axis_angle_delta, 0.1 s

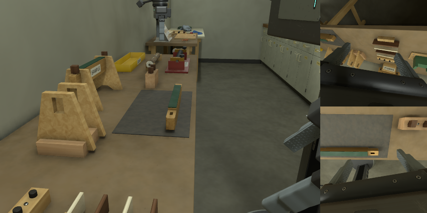R 519 -361 279, 0 0 -100, 0 -100 0, 110. L 456 548 204, 36 -49 -79, 62 76 -19, 110. Camera 642 810 395, -10 -93 -35, -99 10 0

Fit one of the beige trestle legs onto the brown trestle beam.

right position: 0.0 0.0 0.0
left position: 4.0 -6.2 -1.0; rotation: -0.07 -0.56 -0.82 15.8
